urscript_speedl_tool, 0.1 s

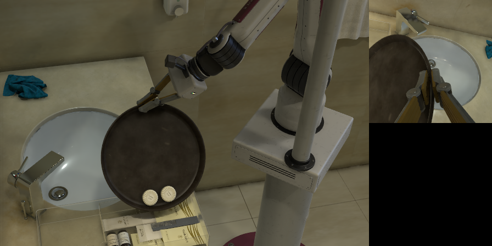R -68 1045 1277, -73 68 4, -35 -42 84, 6. Camera 2131, 2 65 76, 100 -4 0

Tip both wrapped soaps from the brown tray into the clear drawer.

speedl(in_tool([0.105, -0.065, -0.035, -0.13, 0.20, -0.52]), a=5)
rq_move(254)
